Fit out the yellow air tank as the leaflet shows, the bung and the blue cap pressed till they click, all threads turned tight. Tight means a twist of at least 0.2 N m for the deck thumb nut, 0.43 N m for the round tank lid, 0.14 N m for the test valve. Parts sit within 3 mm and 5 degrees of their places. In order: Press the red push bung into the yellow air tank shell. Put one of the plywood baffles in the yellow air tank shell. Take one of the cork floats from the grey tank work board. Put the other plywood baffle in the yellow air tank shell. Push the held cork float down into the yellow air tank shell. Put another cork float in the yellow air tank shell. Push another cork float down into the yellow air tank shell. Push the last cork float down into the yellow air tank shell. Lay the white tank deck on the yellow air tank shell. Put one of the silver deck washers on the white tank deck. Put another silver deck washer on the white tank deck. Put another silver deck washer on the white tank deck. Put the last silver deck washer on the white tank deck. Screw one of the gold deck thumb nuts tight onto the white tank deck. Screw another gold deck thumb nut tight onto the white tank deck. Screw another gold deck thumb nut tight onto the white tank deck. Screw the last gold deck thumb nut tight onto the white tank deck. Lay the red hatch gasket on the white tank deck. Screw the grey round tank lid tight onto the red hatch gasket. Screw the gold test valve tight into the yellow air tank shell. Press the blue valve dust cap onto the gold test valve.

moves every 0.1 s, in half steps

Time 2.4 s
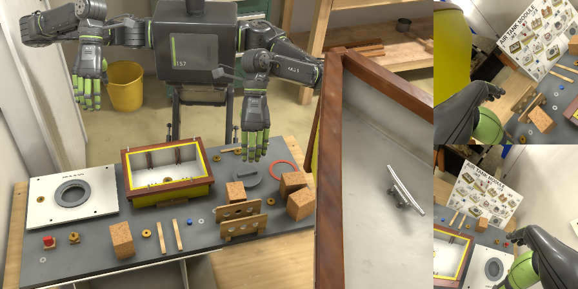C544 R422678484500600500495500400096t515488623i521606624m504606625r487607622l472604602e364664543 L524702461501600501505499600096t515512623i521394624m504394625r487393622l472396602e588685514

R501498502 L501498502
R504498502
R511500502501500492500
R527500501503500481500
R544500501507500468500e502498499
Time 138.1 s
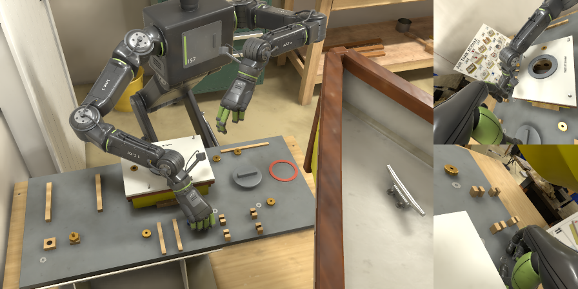C544 R490768439500600500570500429010t517529606i518564607m506544574r490540566l479539560e405710490 L513709491500600500556500583078t515500625i524407626m507407625r490460566l479461560e580670565

Ri499501501
hold
Rt500505501i500496501
hold
Rt500504500i500495500
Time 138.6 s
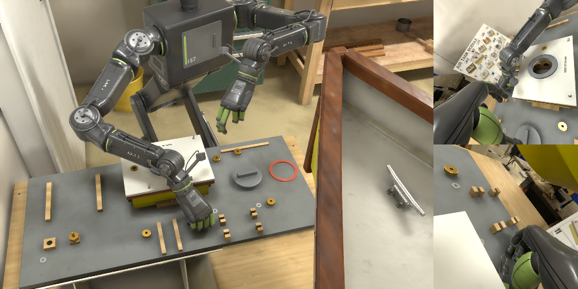C544 R490768439500600500570499429005t517533607i518561608m506544574r490540566l479539560e405710490 L513709491500600500556500583078t515500625i524407626m507407625r490460566l479461560e580670564

R498500504t500502500i500495500
Rt500498499i500499499
Rt501501498i501497498m500500498r500500498l500500498
Rt501502498m500500497r500500497l501500497
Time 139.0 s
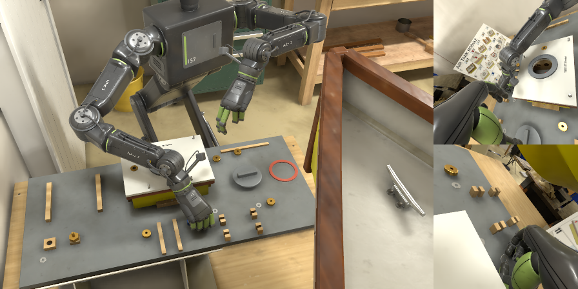C544 R490768439500600500570500429005t518532606i518560607m506544573r490540565l479539559e405710490 L513709491500600500556500583078t515500625i524407626m507407625r490460566l479461560e580670564

Rt500503499i500497499m500500497r500500497
Rt500503499i500496499m500500497r500500497l501501497
Rm500500497r500500497
Rm500500497r500500497l500500498
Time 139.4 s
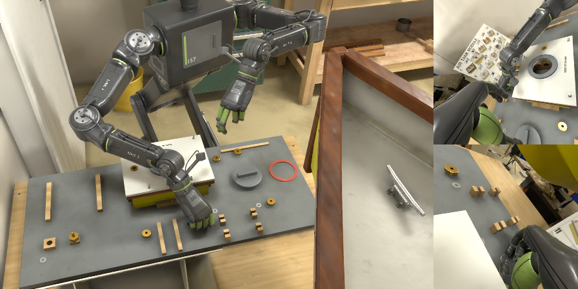C544 R490768439500600500570500429005t518532606i518560607m506544569r490540561l479540555e405710490 L513709491500600500556500583078t515500625i524407626m507407625r490460566l479461560e580670565

R500492503m500500497r500500497l500500498
R498480504
R492460506m500501498r500501498
R482442510t500502499i500498499r500502499l500501500
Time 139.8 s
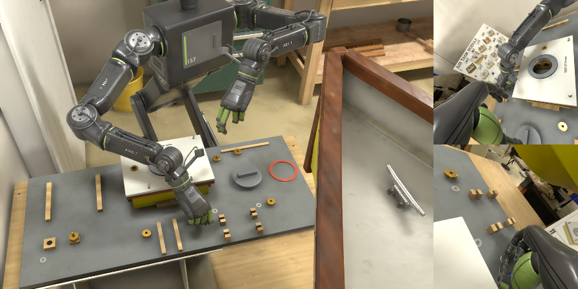C544 R489763440500600500570500429005t517532606i518560608m506544566r490541558l479540553e404709490 L513709491500600500556500583078t515500625i524407626m507407625r490460566l479461560e580670565

R471424515500502500500m500500501r500502500
R461410517500504500500r500501501l500500501
R455402519500514500500
R450400523500528500500
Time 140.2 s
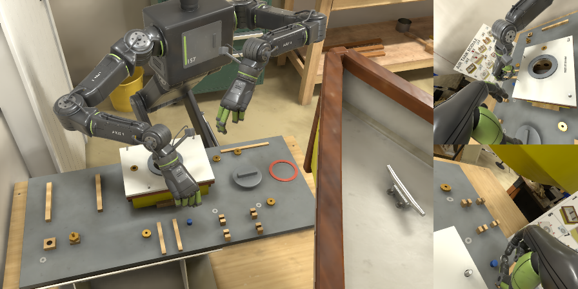C544 R480744443500600499564499423005t517532606i518560608m506544567r490542559l478540554e395701493 L513709491500600500556500583078t515500625i524407626m507407625r490460566l479461560e580670565

R439414528500536500500i500497499m500500501r500500501
R419438534501540502500t501503499i501496499
R407468538503540500500m500500499r499500500
R405498539503538500500t500504498i501495498r499500498l500501499
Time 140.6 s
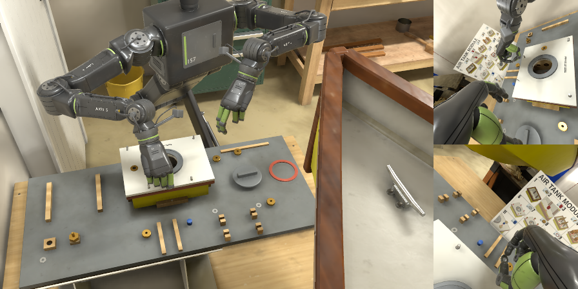C544 R462733450500600499539499408005t518532607i518560608m506544567r490542560l478540554e383693500 L513709491500600500556500583078t515500625i524407626m507407625r490460566l479461560e580670565

R417514535501532502500m500500498
R438516526500524500500l500501498
R458512520500514500500
R469510514t500502499i500497498l501500500
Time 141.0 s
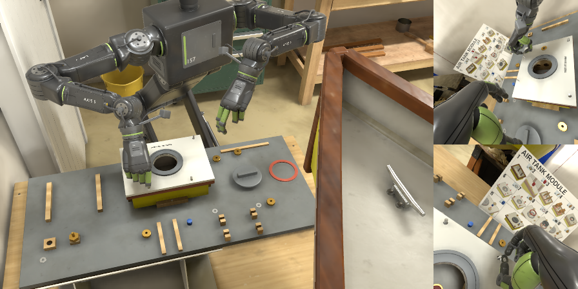C544 R449736455500600499525499403005t517532607i518560608m506544565r490542558l478541552e374687511 L513709491500600500556500583078t515500625i524407626m507407625r490460566l479461560e580670565

R482504510m500500501r500500501l501499501
R492500506m500500502r500500502l501499502
hold
hold
hold
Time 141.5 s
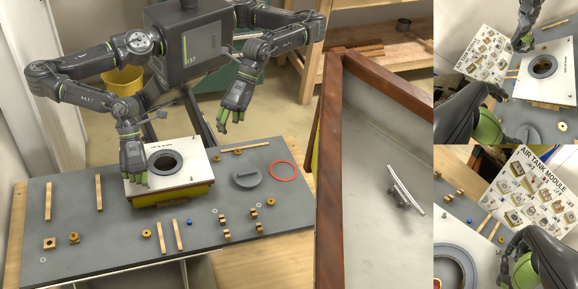C544 R447737456500600500525500403005t517532607i518560608m506544567r490542560l479540554e372685513 L514709491500600500556500583078t515500625i524407626m507407625r490460566l479461560e580670565

R508498497
R514500493502500499500
R516502489
R515504490
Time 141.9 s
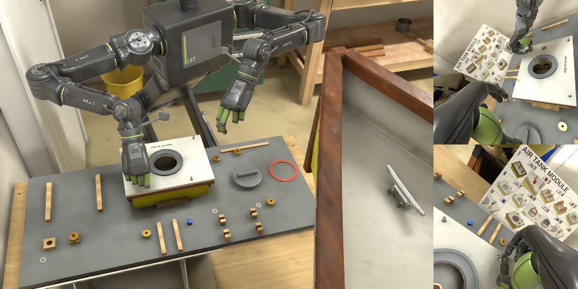C544 R450738454501600501525500403005t517532607i518560608m506544567r490542560l479540554e374687510 L513709491500600500556500583078t515500625i524407626m507407625r490460566l479461560e580670565

R509504496
R504504499
R503504500
R501504502
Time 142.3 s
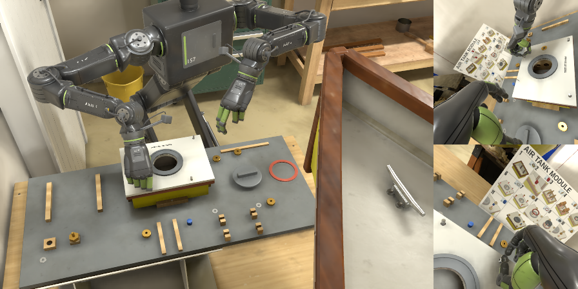C544 R451739453501600501525500403005t517532607i518560608m506544567r490542560l479540554e375688509 L513709491500600500556500583078t515500625i524407626m507407625r490460566l479461560e580670565

R500506503
R500504503
R502502503501500502500
hold
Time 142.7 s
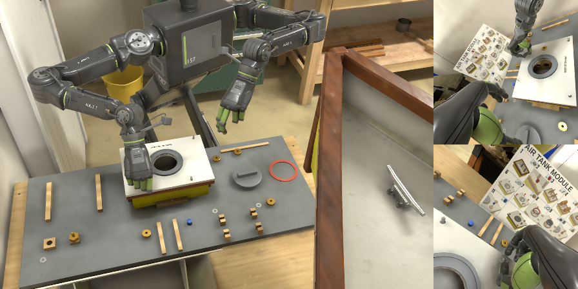C544 R451741453500600501525501403005t517532607i518560608m506544567r490542560l479540554e375689509 L513709491500600500556500583078t515500625i524407626m507407625r490460566l479461560e580670565

R502498503500500500500
hold
hold
R501502504
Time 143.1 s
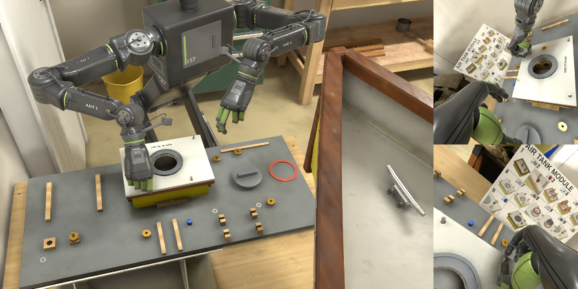C544 R451741453500600501525501403005t517532607i518560608m506544567r490542560l479540554e375689509 L513709491500600500556500583078t515500625i524407626m507407625r490460566l479461560e580670565

R501506504
R502508503
R502508503t501502499i500497499
Rt500501500i500499500
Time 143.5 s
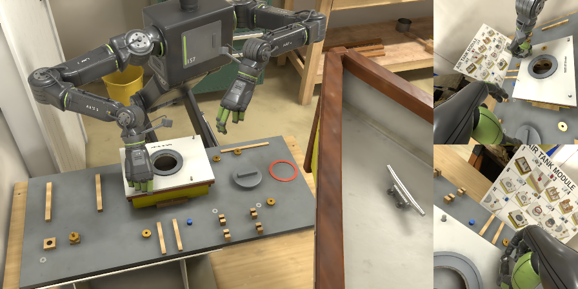C544 R451743453500600501525501403005t517532607i518560608m506544567r490542560l479540554e375689509 L513709491500600500556500583078t515500625i524407626m507407625r490460566l479461560e580670565

Rt500499500i500501500
Rt500496501i500503500
Rt500496500i500504500
Ri499504500m500500503r500500502l500500502
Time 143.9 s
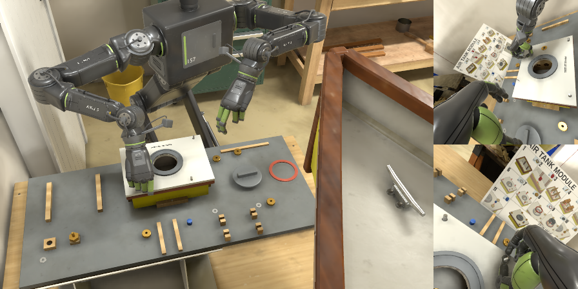C544 R451743453500600501525501403009t517529607i518563608m506544567r490542560l479540554e375689509 L514709491500600500556500583078t515500625i524407626m507407625r490460566l479461560e580670565

Rm500500505r500498503l500499503
Rr500498503
Rm500500502r500500502
R500486503l500500501
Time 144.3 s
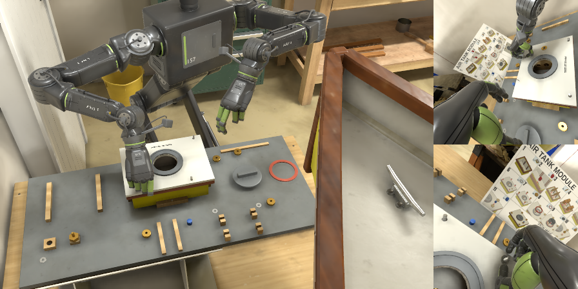C544 R451743453500600501525501403011t517529607i517565608m506544572r490540563l478539557e375689509 L513709491500600500556500583078t515500625i524407626m507407625r490460566l479461560e580670565

R500472503r500500501
R501464502m500500501r500500502l501500501
R501466502m500500502l501500501
R501478502
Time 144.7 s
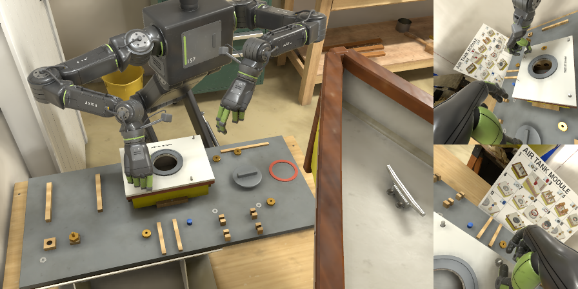C544 R451737453500600501525501403011t517528607i517565608m506544573r490540565l479539558e375688509 L513709491500600500556500583078t515500625i524407626m507407625r490460566l479461560e580670565

Rl500500501
hold
hold
R518496502500490500500 L527498503500494500500
R536496499500480500500 L557498502500488500500
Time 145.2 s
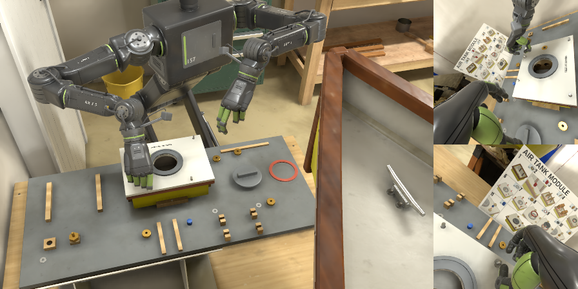C544 R452736453500600501527501404011t517528607i517565608m506544574r490541566l479539559e376689508 L515709491500600500555500584078t515500625i524407626m507407625r490460566l479461560e581670565

R547496497500462500500 L582498502500482500500
R551496496498448501500 L590496503498476501500
R551496496497440500500 L576496503500482500500
R551498496499436498500e523508477 L553498502500492500500
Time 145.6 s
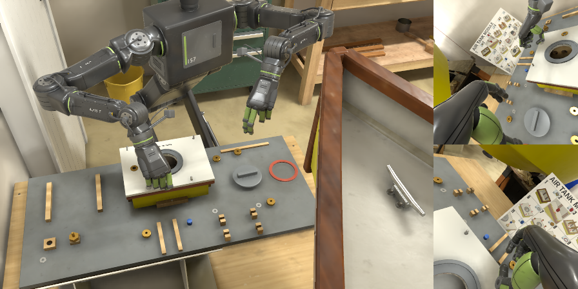C544 R463736451499600501559501420011t517528607i517565608m506544574r490541566l479539559e380692503 L533709491500600500543500591078t515500625i524407626m507407625r490460566l479461560e588672573

R551498496499436498500 L527498501500496500500
R553496495499436498500
R554498497500434500500
R554500497497434500500 L501498504
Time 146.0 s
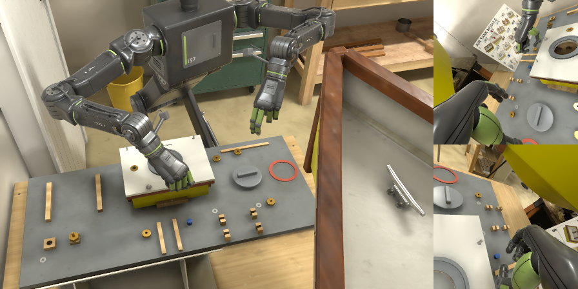C544 R475736450499600501590501457011t517528607i517565608m506544574r490541566l479539559e388695497 L536709491500600500541500591078t515500625i524407626m507407625r490460566l479461560e589672574

R552504498497434500500 L501498504
R551512496497434500500
R548522496500434500500
R544528496500436500500
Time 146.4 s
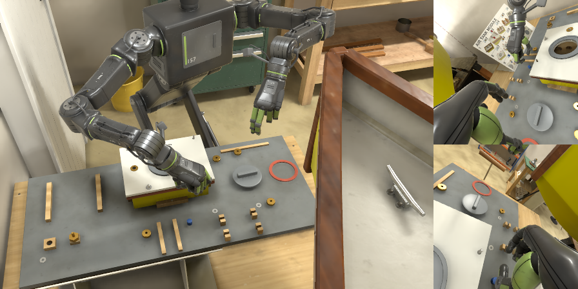C544 R486739449500600501600500505011t517528607i517565608m506544574r490541566l479539559e403701488 L536709491500600500541500591078t515500625i524407626m507407625r490460566l479461560e590672574

R540530499497436500500
R539534500497436500500e588510473
R538536498498434501500
R535534498498436501500
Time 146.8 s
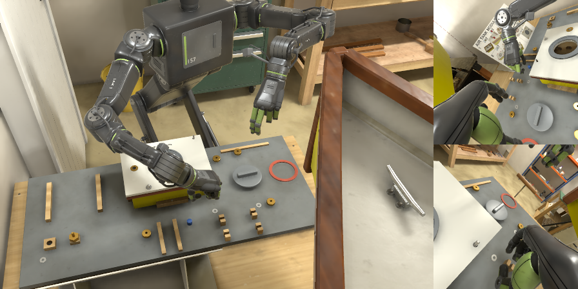C544 R494747448500600500586500551011t517528607i517565608m506544574r490541566l479539559e422704483 L536709491500600500541500591078t515500625i524407626m507407625r490460566l479461560e589672574

R529532499499446498500
R524526500499456498500
R520522501498464501500
R518518502498474501500
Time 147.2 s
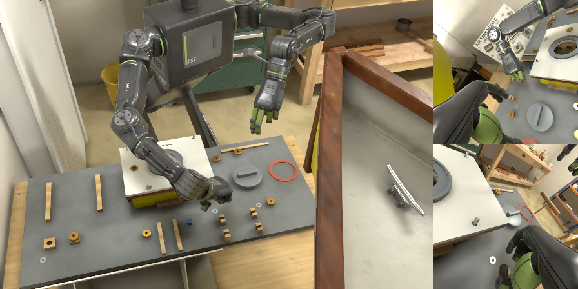C544 R500754447500600501563499578011t517528607i517565608m506544574r490541566l479539559e440705482 L536709491500600500541500591078t515500625i524407626m507407625r490460566l479461560e589672574

R517516500498488501500
R514516500
R508510501
hold
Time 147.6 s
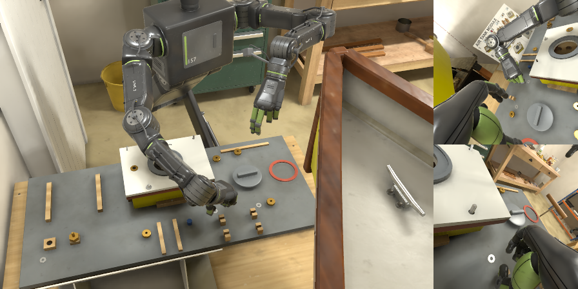C544 R503758446500600500558500581011t517528607i517565608m506544574r490541566l479539559e447705482 L536709491500600500541500591078t515500625i524407626m507407625r490460566l479461560e589672574

hold
R498512511500488500500
R494528516500478500500
R495534518500476500500
